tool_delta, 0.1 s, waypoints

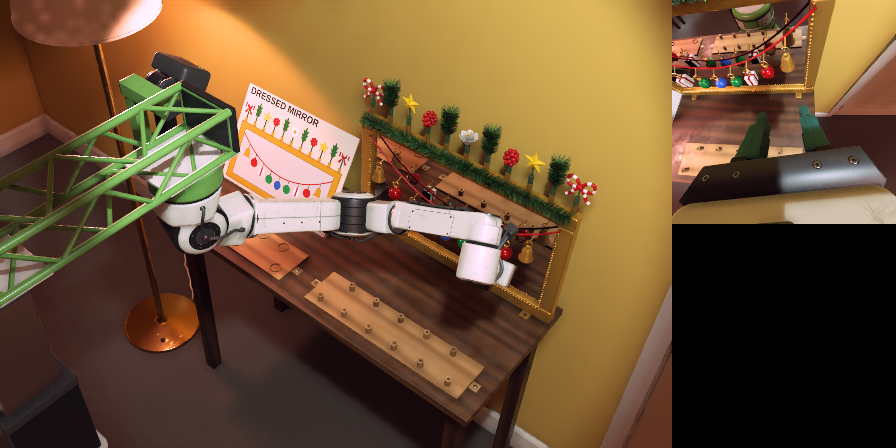R 353 1246 1176, 37 71 61, 86 0 -52, 43. Base. Camera 1545, 0 69 73, 100 0 0

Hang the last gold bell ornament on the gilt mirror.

done
